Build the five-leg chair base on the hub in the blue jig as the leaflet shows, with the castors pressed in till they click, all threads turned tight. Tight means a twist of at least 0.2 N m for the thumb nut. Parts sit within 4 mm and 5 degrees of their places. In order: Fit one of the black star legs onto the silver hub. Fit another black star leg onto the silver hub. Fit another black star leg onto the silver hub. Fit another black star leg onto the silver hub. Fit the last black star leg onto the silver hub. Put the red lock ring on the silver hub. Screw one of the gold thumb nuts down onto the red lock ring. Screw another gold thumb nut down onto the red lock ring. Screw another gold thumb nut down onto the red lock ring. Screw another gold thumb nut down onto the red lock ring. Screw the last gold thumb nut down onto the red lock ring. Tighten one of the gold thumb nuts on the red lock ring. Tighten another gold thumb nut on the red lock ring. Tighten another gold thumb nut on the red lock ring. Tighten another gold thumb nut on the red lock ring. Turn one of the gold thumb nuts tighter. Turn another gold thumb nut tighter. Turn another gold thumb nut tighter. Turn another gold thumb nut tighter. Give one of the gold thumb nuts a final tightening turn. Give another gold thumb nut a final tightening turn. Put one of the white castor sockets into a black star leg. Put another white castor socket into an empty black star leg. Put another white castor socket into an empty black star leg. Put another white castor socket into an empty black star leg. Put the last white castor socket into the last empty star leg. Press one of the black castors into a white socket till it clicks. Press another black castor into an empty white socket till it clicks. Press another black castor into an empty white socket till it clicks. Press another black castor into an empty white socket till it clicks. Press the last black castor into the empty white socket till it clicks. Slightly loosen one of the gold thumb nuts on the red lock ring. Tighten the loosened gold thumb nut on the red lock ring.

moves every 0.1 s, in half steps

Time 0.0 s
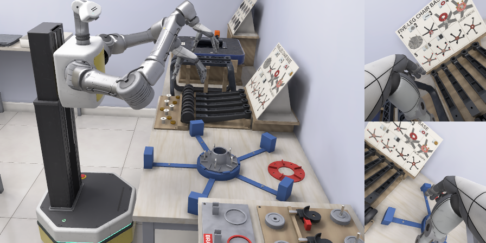C527 R512627609500600500600500499104t509490633i525612635m507613635r489613631e464611533 L536628718500600500400500501104t509510633i525388635m507387635r489387631e471624784

R497498501 L497498501
R497494501 L497494501
R497486501e502490501 L497486501e502490496
R498476499e502478501 L498474499e501478498
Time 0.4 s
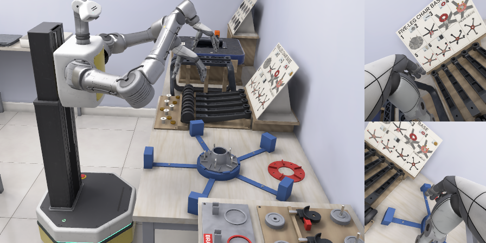C527 R512625610500600500600500499104t509490633i525612635m507613635r489613631e464610533 L536626718500600500400500501104t509510633i525388635m507387635r489387631e471623784

R498464499e502466501 L498464499e501466498
R497454501e504460502 L496454500e502460496
R497444501e503454504 L497444501e505454496
R497450501e503458504 L497450501e505458496
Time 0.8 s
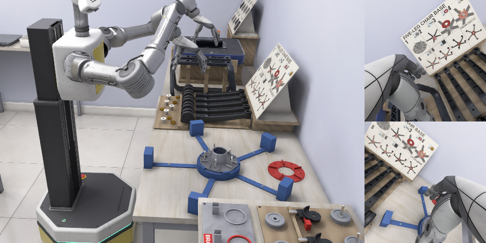C527 R512615609500600500600500499104t509490633i525612635m507613635r489613631e464601533 L536616718500600500400500501104t509510633i525388635m507387635r489387631e472613783

R498456499e504462502 L497456501e502462496
R497458501e502462501 L498458499e501460498
R497464501e502466501 L498464499e501464498
R497462501e502468501 L497462501e503466499
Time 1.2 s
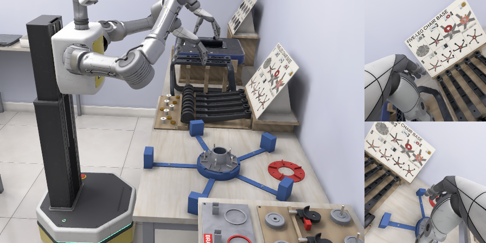C527 R512607610500600500600500499104t509490633i525612635m507613635r489613631e464593534 L536608718500600500400500501104t509510633i525388635m507387635r489387631e472605783

R497462501e502468501 L497462501e503466499
R496464500e502470501 L497464501e504470497
R496468498e502470501 L497466501e504472497
R498462499e502464501 L497460501e504464497
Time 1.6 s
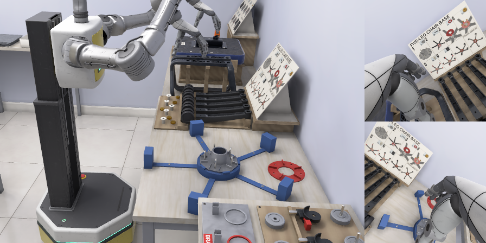C527 R512599609500600500600500499104t509490633i525612635m507613635r489613631e464585534 L536600718500600500400500501104t509510633i525388635m507387635r489387631e472598783

R497456501e504460502 L498456499e501460498
R497454501e504460502 L496456500e501458498
R497454501e502458501 L496456500e502458496
R497458501e502460501 L497458501e502460496
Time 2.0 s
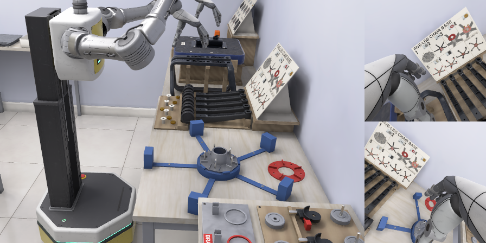C527 R512590609500600500600500499104t509490633i525612635m507613635r489613631e464576534 L536590718500600500400500501104t509510633i525388635m507387635r489387631e472588783

R497458501e502462501 L498458499e502462496
R498462499e502466501 L498462499e502466496
R498470499e503470499 L497468501e501470498
R497480501e501480498 L497480501e500478500
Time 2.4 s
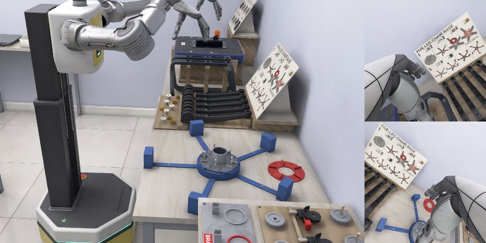C527 R512583609500600500600500499104t509490633i525612635m507613635r489613631e464568533 L536583718500600500400500501104t509510633i525388635m507387635r489387631e472580783

L497492501
hold
hold
hold
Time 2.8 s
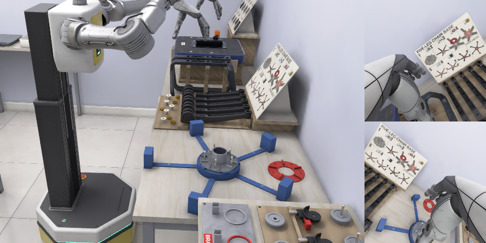C527 R512582610500600500600500499104t509490633i525612635m507613635r489613631e464567533 L536583718500600500400500501104t509510633i525388635m507387635r489387631e471579784

hold
B501499500
B507494500
B517486499
B528478498
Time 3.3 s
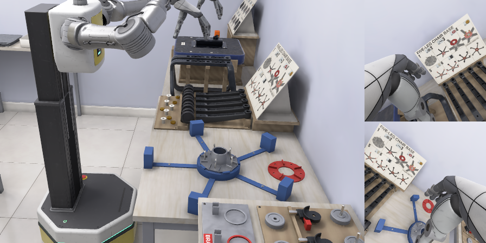C527 R514581608500600499600500499104t509490633i525612635m507613635r489613631e467567530 L538583716500600500400500501104t509510633i525388635m507387635r489387631e475579781

B536471497
B542465497
B545463497
B545463497
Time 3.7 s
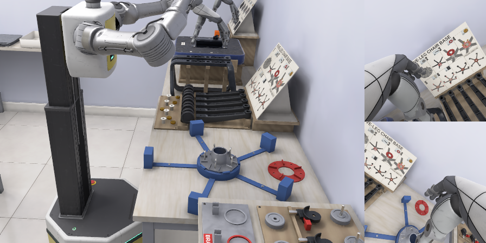C527 R532583591500600500600500498104t509490633i525612635m507613635r489613631e483567516 L557583699500600500400500502104t509510633i525388635m507387635r489387631e493579766

B543465497
B537470498
B528477498
B518485498
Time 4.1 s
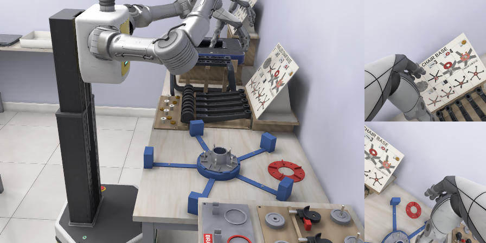C527 R548583576499600500600501498104t509490633i525612635m507613635r489613631e498567502 L573583684499600500400499502104t509510633i525388635m507387635r489387631e509579752

hold
hold
hold
hold
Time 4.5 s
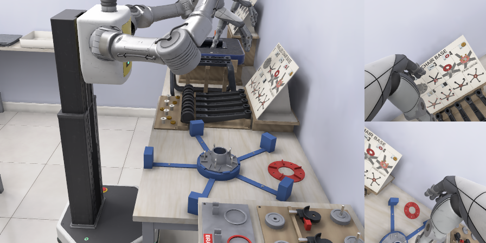C527 R548582576500600500600500498104t509490633i525612635m507613635r489613631e499566500 L574583684500600500400500502104t509510633i525388635m507387635r489387631e511579751

hold
hold
R499500497
hold
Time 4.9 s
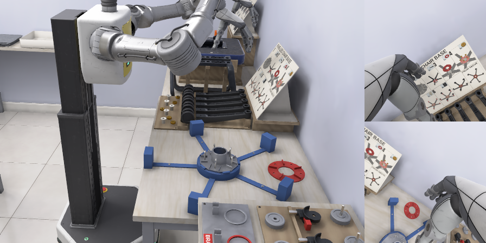C527 R549583575500600500600500498104t509490633i525612635m507613635r489613631e499567500 L575583683500600500400499503104t509510633i525388635m507387635r489387631e511579750

hold
hold
R499512511500520500500t500501500i500499500m500498500r500498500e510480515 L490506518500504500500e481494522
R500526525500544500500t501505501i500495501m500495500r500495500e521454532 L482516540500508500500e455488548
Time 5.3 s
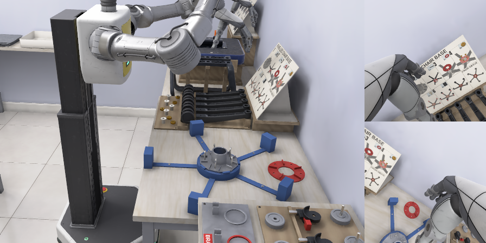C527 R549584576499600500600501492104t509490633i525612635m507612635r489613631e500565501 L574584684500600500400500504104t509510633i525388635m507387635r489387631e510578752

R498538545500568500500t501508501i500492501m500492500r500492500e538430560 L470524568500512500500e432498565
R496548557500586500500t502510500i500490500m500490500r500490500e552416588 L461532588498516499500
R497554560498596499500t502510500i500490500m500489500r500489500e558412614 L458536598498518499500
R498558558498600499500t502510500i500491499m500489500r500489500e557422629 L458536598500518500500
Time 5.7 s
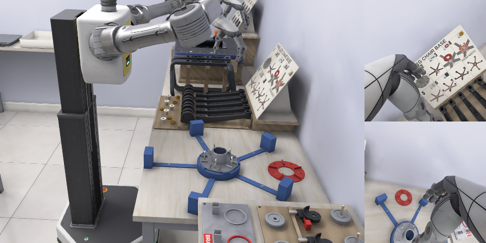C527 R549594586499600501578501437083t511502634i525600636m507601635r489601631e509548518 L567590701500600500401500515104t509510633i525388635m506387635r489387631e491579768

R500558555497600501500t502510500i500491500m500489500r500489500e548434636 L458536593499516502500
R502558551499600502500t502510500i500490500m500489500r500489500e539444640 L458536589499516502500
R499558552500600500500t502511500i500489500m500489500r500489500e529456637 L457536590500518500500
R497558551498600499500t502510500i500489500m500489500r500489500e522468631 L456534592500518500500
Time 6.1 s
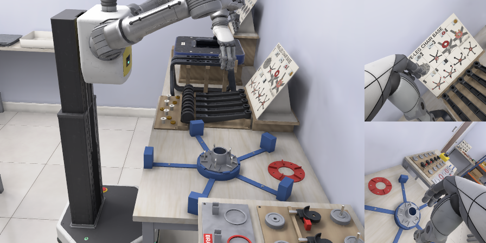C527 R549607598499600500514500401058t513514634i525588636m507587635r489587631e518536547 L558599721500600500404500528104t509510633i525388635m506387635r489387631e466575779

R499558552498602499500t502509500i500495500m500495500r500495500e518486622 L455534594500518500500
R501560553501602498500t500502500i500495500m500495500r500495500e527524592 L454536591500518500500
R501560553503600499500t500502500i500496500e535560556 L453538586499518502500e417344456
R501562548504598500500t500502500i500497500m500499500 L452534583502518501500
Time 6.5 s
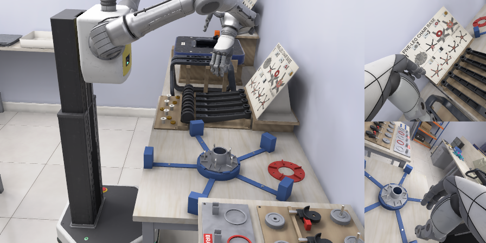C527 R549620611500600499441499419043t514520634i525580636m507580635r489580631e523539567 L549608741500600499409500541104t509510633i525388635m506387635r489387631e442548776

R501564548504598500500t501514498i499492499m500496499 L445532584501516498500
R500564555503600499500t500501500i500499500m500499500 L437534582500516500500
R498562558503602499500t500499500i500501500 L425536578499518502500
R496560557504600500500 L417538568501520503500
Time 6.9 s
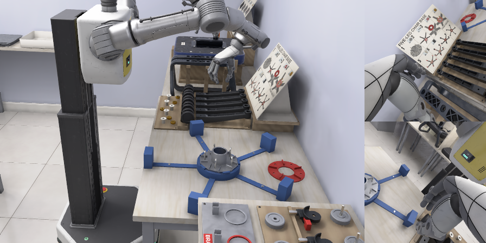C527 R550634622500600498402500481036t514525634i525577635m507578635r489579631e528554568 L536615759501600500415501552104t509510633i525388635m506387635r489387631e433535770

R496560553504600500500 L410536556501518503500
R497562551505600498500 L410532544501518503500
R497560551505600498500 L415528533501516503500e464510503
R497560551505602498500 L426526523500514504500e464520508
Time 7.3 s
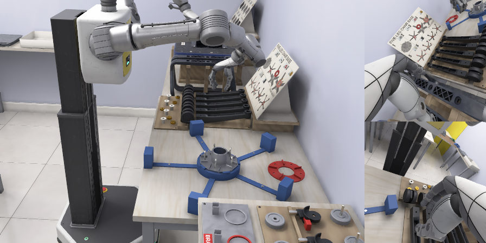C527 R550647634500600498415501552039t514523634i525578635m507578635r489579631e530563561 L518622770502600500422502562104t509510633i525388635m506387635r489387631e424534768

R498560554505602498500 L444520515500510504500e473520508
R498560554505600498500 L462514507500506504500e483518506
R498566549504592497500 L479506500501504503500
R496572544505582496500
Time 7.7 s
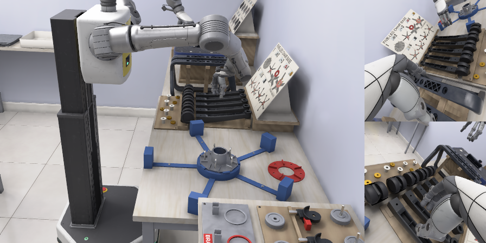C527 R550661646499600498472502596039t514523634i525578635m507578635r489579631e530567557 L510625772501600500425501566104t509510633i525388635m506387635r489387631e418537769

R496572532505558496500
R495568518505534496500
R495554509504516497500
R495536502
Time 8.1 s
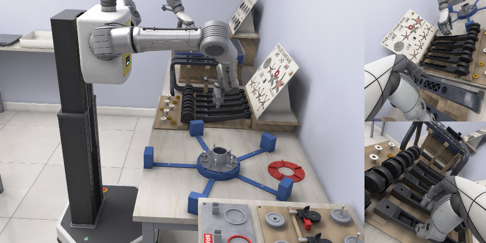C527 R550676651499600499503501600039t514523634i525578635m507578635r489579631e531573561 L510625772500600500425500566104t509510633i525388635m506387635r489387631e418537769

R496518498
hold
R496498498
hold
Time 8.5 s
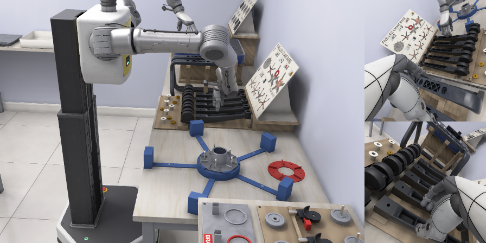C527 R550678651500600500503500600039t514523634i525578635m507578635r489579631e531576560 L510625772500600500425500566104t509510633i525388635m506387635r489387631e418537769

hold
hold
R496496498 L497496496
R495496497 L496494495
hold
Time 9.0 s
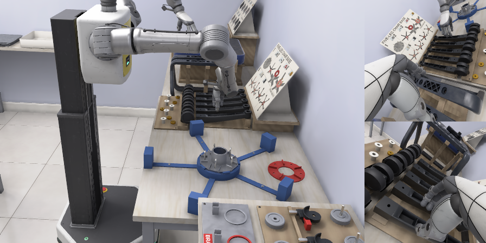C527 R550678651500600500502500600039t514523634i525578635m507578635r489579631e531575560 L510625772500600500425500566104t509510633i525388635m506387635r489387631e418536769

hold
hold
R499518497500502500500
R500536496
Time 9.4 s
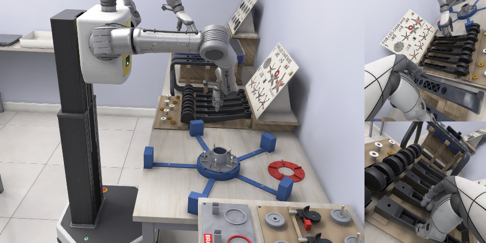C527 R550679651500600500503500600039t514523634i525578635m507578635r489579631e531577560 L509625772500600500425500566104t509510633i525388635m506387635r489387631e418536768

R499546497501502498500
R501546498
R499542497
R496530498
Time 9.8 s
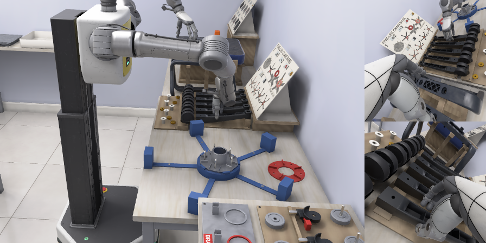C527 R550689651500600500504500600039t514523634i525578635m507578635r489579631e531586560 L510625772500600500425500566104t509510633i525388635m506387635r489387631e418536768

R496516498
hold
hold
hold
Rt500502500i500496500m500497500r500496500
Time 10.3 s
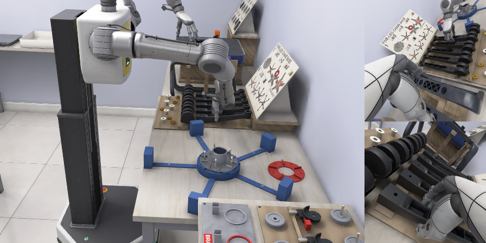C527 R550692651500600500504500600039t514523634i525578635m507578635r489579631e531588561 L509625772500600500425500566104t509510633i525388635m506387635r489387631e418536768

Rt501504500i500495500m500495500r500495500
Ri500495500m500495500r500495500
Rt500503500i500495500m500495500r500495500
Rt500499500i500499500m500499500r500494500
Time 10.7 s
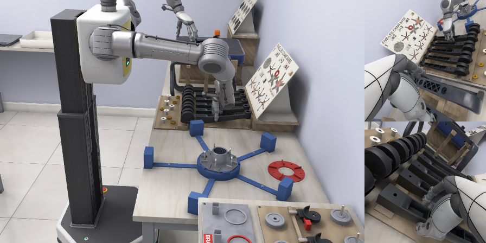C527 R550692651500600500504500600032t515526634i525574636m507574636r489574631e531588561 L510625772500600500425500566104t509510633i525388635m506387635r489387631e418536768

Rt501515497i499492498m500496499
Rt503531490i499485495m500493497r500496499
Rt505541484i498479492m500489495r500494498
R498486499t504538484r500493498
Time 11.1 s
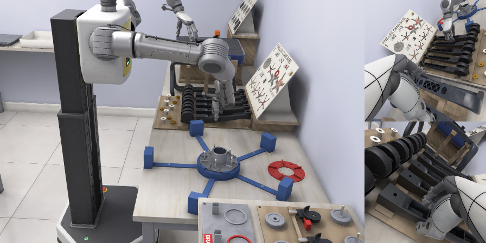C527 R550692650501600500504500600028t515528634i525572635m507572635r489572632e531588561 L510625772500600500425500566104t509510633i525388635m506387635r489387631e418536768

R498462499t504539484i498478492m499488495
R498434499t504539484m499488496 L496498498
R501412498t504539484
R500400496t504539484
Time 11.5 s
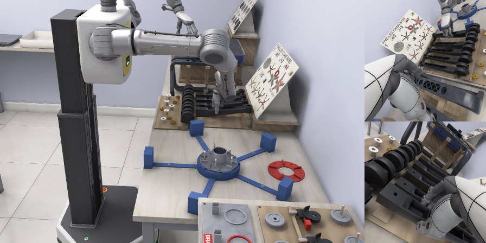C527 R550680651501600500504500600028t515528634i526572635m507572635r489572632e531577560 L509625772500600500425500566104t509510633i525388635m506387635r489387631e418536768

R499394490t504539484
R502410467499504502500t504539484
R510436432497512501500t504539484r500492497
R516464404496516500500t504539484 L497496496500500500500
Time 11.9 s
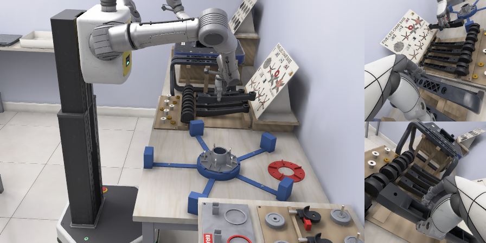C527 R551662643500600499508501600028t515528634i526572635m507572635r489572632e528560553 L509625772500600500425500566104t509510633i525388635m506387635r489387631e418536768

R519484392496516500500t504539484
R521496388496518500500t504539484r500493498
R521500388493518501500t504539484
R521498388493518501500t504539484
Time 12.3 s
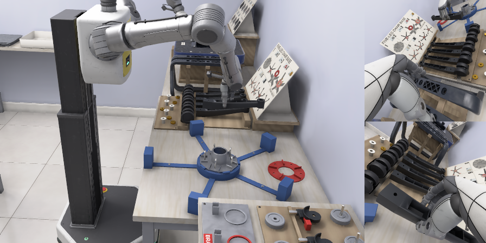C527 R556660620500600496521504598028t515528634i526571635m507572635r489572632e522554537 L509625772500600500425500566104t509510633i525388635m506387635r489387631e418536769

R517498391496516500500t504539484
R518498389496518500500t504539484
R520498385493518501500t504539484
R521498388493518501500t504539484e467498448
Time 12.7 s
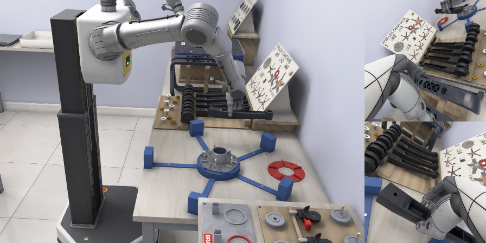C527 R561660596499600492534507594028t515528634i526571635m507572635r489572632e514552523 L509625772500600500425500566104t509510633i525388635m506387635r489387631e418536769

R520498390495518502500t504539484e465502447
R521498388495518502500t504539484
R521496388493516501500t504539484
R520496390493516501500t504539484e467510457
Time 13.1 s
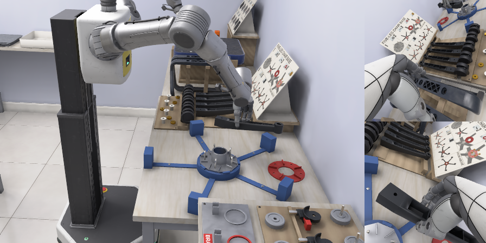C527 R565660572497599489546512588028t515528634i526571635m507572635r489572632e506552512 L509625772500600500425500566104t509510633i525388635m506387635r489387631e418536769

R521496391495518502500t504539484e465524451
R521500388495518502500t504539484e465534451
R521500388495518502500t504539484e465534456
R518510400495516502500t504539484
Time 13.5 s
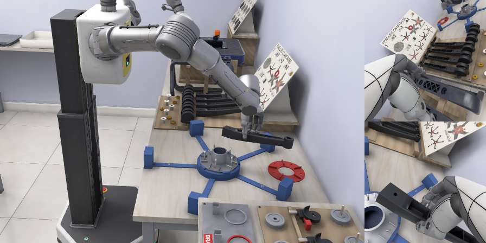C527 R570661548494599486557515581028t515528634i526571635m507572635r489572632e498559501 L509625772500600500425500566104t509510633i525388635m506387635r489387631e418536769

R513528423496512500500t504539484 L498498499
R508538452497508501500t504539484
R504538477t504539484r500492497
R501524494t504539484
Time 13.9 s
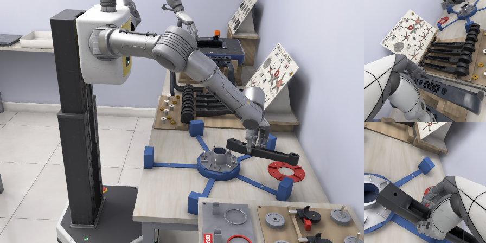C527 R573668536491598485562517577028t515528634i526571635m507572635r489572632e497565498 L510625772500600500425500566104t509510633i525388635m506387635r489387631e418537769

R497510501t504539484
Rt504539484r500493498
Rt504539484
Rt504539484
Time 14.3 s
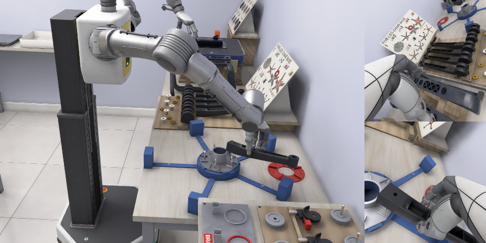C527 R572670536492598484561517577028t515528634i526571635m507572635r489572632e497566498 L509625772500600500425500566104t509510633i525388635m506387635r489387631e418537769

R498502499499500497500t504539484
R498508499497500496500t504539484
R496512500496500498500t504539484
R497514501496500498500t504539484
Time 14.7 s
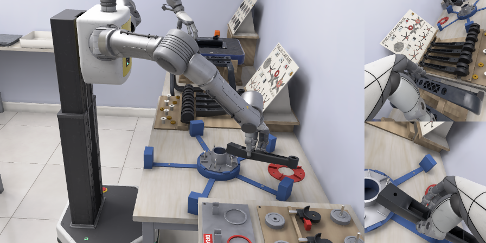C527 R573671536493598483562517577028t515528634i526571635m507572635r489572632e498567499 L510625772500600500425500566104t509510633i525388635m506387635r489387631e418537769

R497512501496500498500t504539484
R497506501t504539484
R498502499t504539484
R496502498t504539484
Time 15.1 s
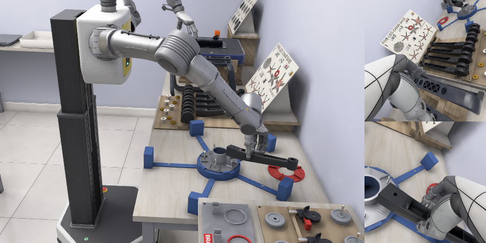C527 R573674536493598482562519576028t515528634i526571635m507572635r489572632e499567499 L510625772500600500425500566104t509510633i525388635m506387635r489387631e418537769

R496500498t504539484
R496500498t504539484
Rt504539484
R496500498t504539484
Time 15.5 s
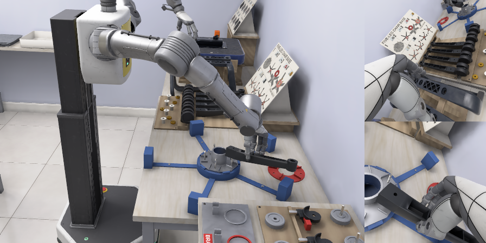C527 R572675536493598482562519576028t515528634i526571635m507572635r489572632e499568499 L510625772500600500425500566104t509510633i525388635m506387635r489387631e418537769

R495500497504500497500t504539484r501492497
R494500494509500491500t504539484i496478493
R493500492516500488500t504539484
R491500491519500486500t504539484r500493498
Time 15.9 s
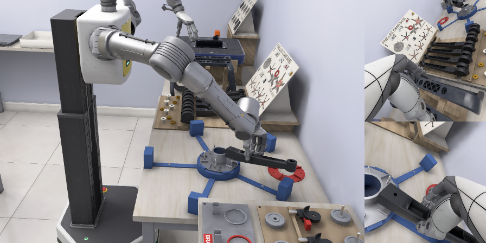C527 R572675535498599488562511578028t515528634i524571635m506572635r489571631e494572495 L510625772500600500425500566104t509510633i525388635m506387635r489387631e418537769

R492500489517500486500t504540483
Rt504540483m500489496
R500498500504502497500t504539483i499478492
Rt504539484
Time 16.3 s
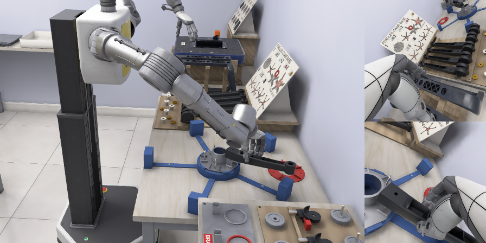C527 R571675534504600496563501578028t515528634i524572636m507572635r489572631e489578490 L509625772500600500425500566104t509510633i525388635m506387635r489387631e418537769

Rt504539484
R496500498501498498500t504539483
R496506498501496498500t504540483
R496510498501496498500t504540483
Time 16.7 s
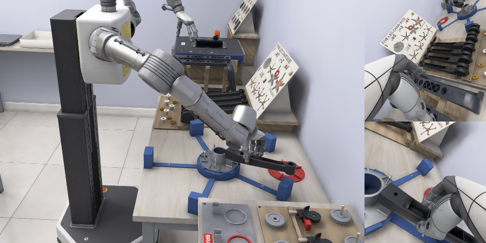C527 R571676534504600496562500579028t515528634i524572635m507572635r489572631e488579490 L510625772500600500425500566104t509510633i525388635m506387635r489387631e418537769

R497510501t504539483
R497508501t504539483
R497504501500500500500t504539483
R497500501t504539484
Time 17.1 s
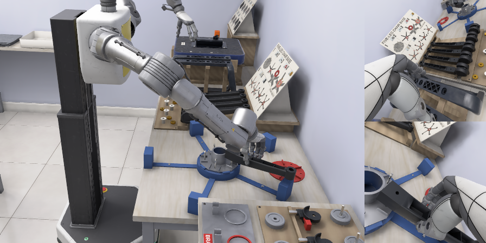C527 R571678534504600497561500579028t515528634i524571635m507572636r489572632e488581490 L510625772500600500425500566104t509510633i525388635m506387635r489387631e418537769

Rt504539484
Rt504539484
R495494502496500495500t504539484
R494488503491502488500t504539484
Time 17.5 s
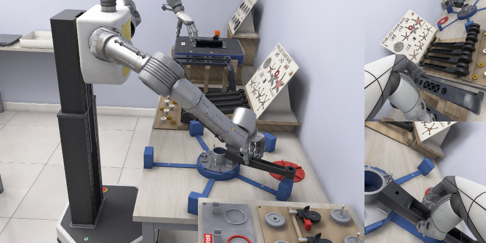C527 R571678534506600496561500579028t515528634i524572635m507572636r489572632e488580490 L510625772500600500425500566104t509510633i525388635m506387635r489387631e418537769

R495490502490502485500t504539484
R497502501t504539483
R498508499t504539483
Rt504539484
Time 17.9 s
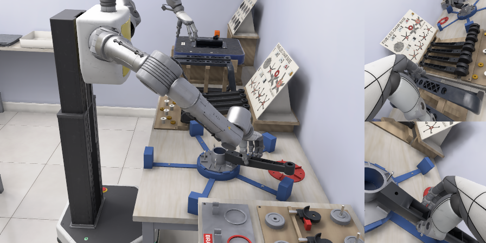C527 R571678535511599492562499579028t515528634i524572635m507572636r489572631e487580489 L509625772500600500425500566104t509510633i525388635m506387635r489387631e418537769

Rt504539484
Rt504539484
Rt504539484
R501502498500500500500t504539484
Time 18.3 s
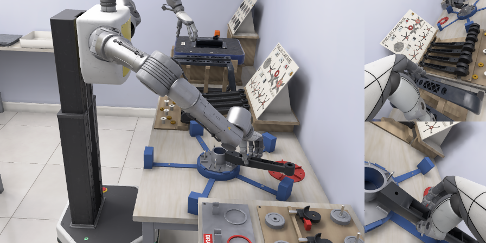C527 R571678535511599492562499579028t515528634i524572635m507572636r489572631e487580489 L509625772500600500425500566104t509510633i525388635m506387635r489387631e418537769

R501512498503500504500t504539484
R501516498504500505500t504539484
R499516497t504539484
R499514497t504539484
